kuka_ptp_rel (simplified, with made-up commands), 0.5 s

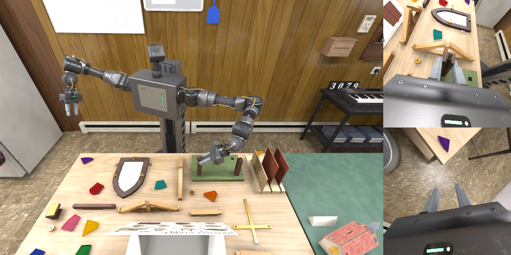R joints 143 68 -112 131 -83 14 -115, 438 -399 251, 40 8 -91, 92 -5 40, 39. L joints 75 98 -79 110 -46 42 -128, 401 452 144, 32 -76 -57, -92 -39 0, 23. Torso joints 621. Base. Camera 1025 637 882, -73 -29 -62, -38 93 1

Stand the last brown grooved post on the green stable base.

L: PTP_REL {A1 -0.87, A2 -0.17, A3 -1.14, A4 -0.20, A5 1.52, A6 -0.43, A7 -0.59}
L: GRIP(0.0)
